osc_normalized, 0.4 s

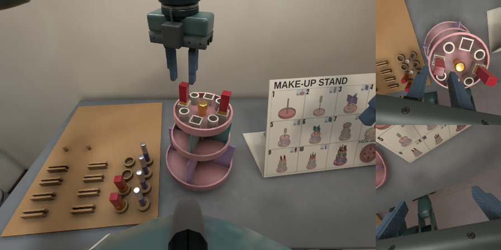R 302 -351 319, -1 -1 -100, -16 -99 1, 110. L 454 11 312, 2 -2 -100, -37 -93 1, 34. Base. Camera 111 0 499, 71 0 -70, 0 -100 0

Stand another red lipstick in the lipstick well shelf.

[0.000, 0.000, 0.000, 0.000, 0.000, 0.000, -1.00, -0.179, 0.241, -0.079, 0.012, 0.015, 0.161, 0.38, 0.000, 0.000, 0.000]
